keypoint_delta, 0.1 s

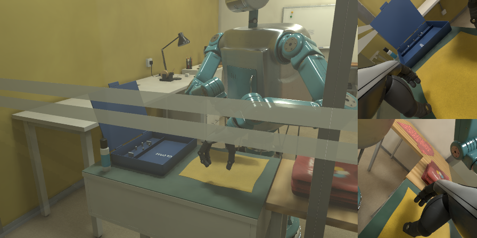R 216 403 984, -1 100 -1, 86 0 -50, 52, tips 15 13 124, 21 80 125, 4 81 125. L 116 404 803, 1 100 1, 88 0 -47, 52, tips 15 -14 124, 21 -80 125, 4 -81 125. Base. Camera 471, -1 30 95, 100 2 0

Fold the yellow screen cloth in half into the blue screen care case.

R500519500496500502504500498t500500500i500500500 L500519500496500502504500498t500500500i500500500m500500500 B500500500
